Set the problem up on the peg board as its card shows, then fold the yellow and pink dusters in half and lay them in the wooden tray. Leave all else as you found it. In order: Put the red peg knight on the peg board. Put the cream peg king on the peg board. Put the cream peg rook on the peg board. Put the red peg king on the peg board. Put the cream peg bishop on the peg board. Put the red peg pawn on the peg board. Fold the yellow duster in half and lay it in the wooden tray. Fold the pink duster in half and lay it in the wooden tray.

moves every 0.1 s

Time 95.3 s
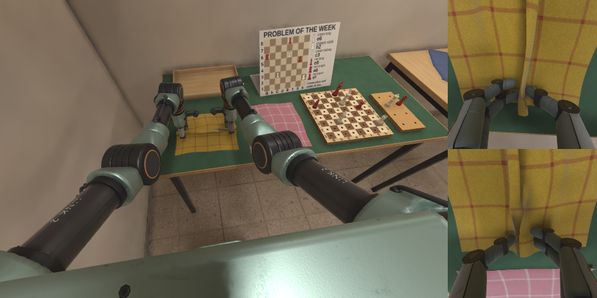C557 R507663384500600501487499599023t500482644i512519646m488526646e532594308 L454663377500600502513502401011t500512642i512481645m488486644e449590297 E491557

R501503496t500515495i500489497m500489497 Lt500492497i500510497m500507498
R501503495t500511496i500491497m500488497 Li500511498
R501502496t500507498i500494498m500489498 Lt500496499m500504499
Ri500495499 Lt500497500i500509499m500503500
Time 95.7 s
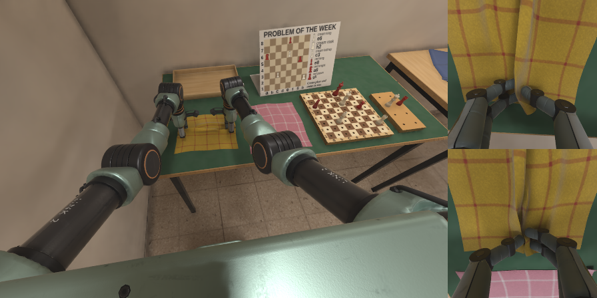C557 R507664383500600501487499599002t500495640i512512644m488517644e532594308 L454663377500600502514502401000t500506640i512486644m488492643e449590297 E491557

R501502496t500504499i500494499m500493499 Lt500497500m500503500
R501502496t500504499i500493499m500495499 Lt500496499i500509498m500504499
Rt500504499m500495499 Lm500505499
R501503496t500505499i500493498m500495499 Lt500495498i500510497
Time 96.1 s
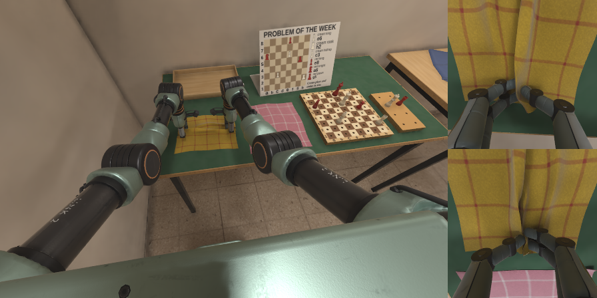C557 R507664383500600501487499599000t500496641i512511644m488514644e532593308 L454663377500600502514502401000t500506641i512487645m488492644e449590297 E491557

Ri500492498m500495499
Rm500495499 Lm500506498
Rt500506498i500491498m500494499 L500503496t500494498i500507498
R501503497i500491497
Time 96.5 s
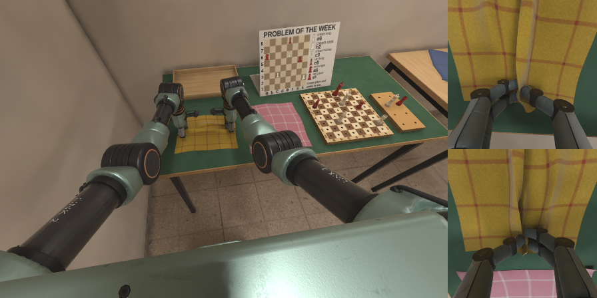C557 R507664384500600501487499599000t500496642i512511645m488513645e532593308 L454663377500600502513502401000t500506641i512491644m488491644e449590297 E491557

Rt500507497m500494498
Ri500490497m500493498 Li500507498m500508498
hold
Lt500493497
Rt500508497 Li500508497m500508497
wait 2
R501495497t500508496i500489496m500493497 L500494496
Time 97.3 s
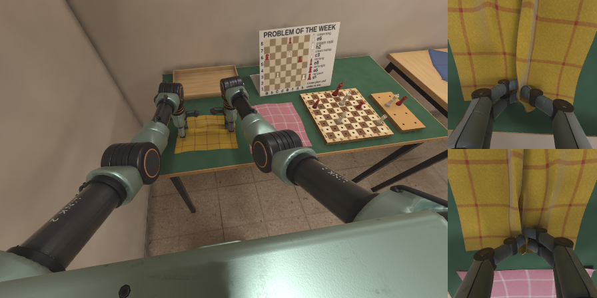C557 R507663384500600501487499599000t500496643i512510646m488513645e532593309 L454663377500600502513502401000t500506642i512491645m488491645e449589298 E491557

R501484497 L500484497
R500473498501500502500t500508496m500492497 L499473499502500498500m500508497
R500466499503499505500m500493498 L499466498505500496500
R499461500504499507500 L498461498506500494500
